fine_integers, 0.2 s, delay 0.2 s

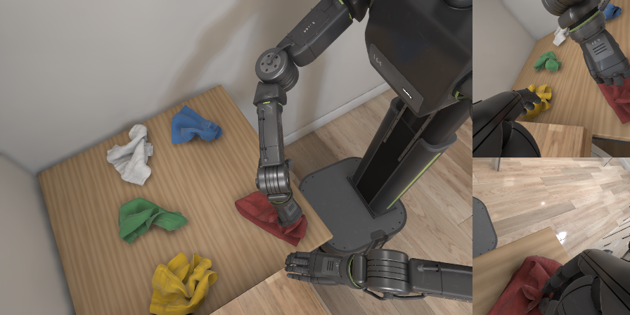R 449 103 896, 15 -31 -94, -42 84 -35, 0, tips 14 38 102, 18 49 106, 3 46 105, -10 42 102, -23 44 91. L 460 296 1011, 0 0 -100, -79 62 0, 81, tips 13 31 89, 18 -110 90, 3 -110 91, -10 -111 88, -26 -104 71. Base. Camera 627 375 1802, -11 -48 -87, -92 38 -9
44944,10346,89560,-6999,29340,-5257,0,1377,3803,10214,1845,4875,10553,304,4636,10453,-1030,4222,10204,-2283,4415,9145,46003,29554,101117,-13689,28239,-6,8060,1261,3090,8897,1782,-10993,8972,320,-11040,9065,-1048,-11058,8770,-2566,-10406,7125,0,0,0

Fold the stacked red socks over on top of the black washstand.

44712,12099,87515,-7407,28985,-5604,0,1487,5144,9587,1675,3819,10108,361,4301,10312,-1030,4215,10205,-2275,4411,9146,46006,29507,101126,-13687,28238,-6,8060,1279,3097,8943,1776,-11041,8930,323,-11042,9059,-1044,-11061,8764,-2579,-10525,6984,13,-7,-5
